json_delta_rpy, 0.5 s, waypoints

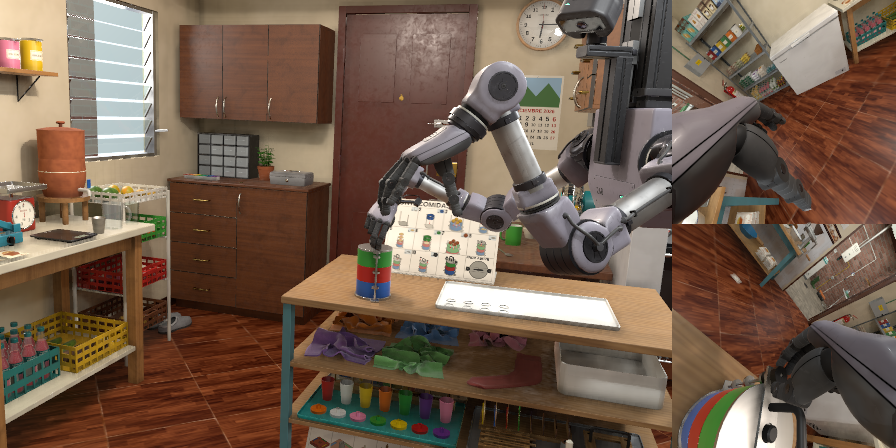R 585 -446 969, 24 -8 -97, 31 95 0, 21, tips 15 29 124, 22 65 126, 5 64 125, -11 40 66, -27 37 59. L 593 425 1214, 0 0 -100, -100 0 0, 96, tips 15 12 123, 26 -105 124, 5 -106 125, -16 -106 122, -40 -102 103. Base. Camera 742 1395 1357, -1 -98 -18, -100 1 4

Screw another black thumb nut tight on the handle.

{"right": {"position": {"x": 1.4, "y": 2.9, "z": -0.7}, "rotation": {"roll": 0.0, "pitch": -0.1, "yaw": -65.5}, "grip": 0.03, "thumb": {"thumb_x": 3.5, "thumb_y": 30.2, "thumb_z": -12.0}, "index": {"index_x": -1.0, "index_y": -17.4, "index_z": -6.0}, "middle": {"middle_x": 0.0, "middle_y": -14.7, "middle_z": -6.9}, "ring": {"ring_x": 0.0, "ring_y": 0.0, "ring_z": -5.2}, "little": {"little_x": 0.0, "little_y": 0.0, "little_z": -4.2}}, "left": {"position": {"x": -0.4, "y": 0.1, "z": -0.7}}, "base": {"forward": -0.1, "left": 0.0, "turn_left": 0.0}}
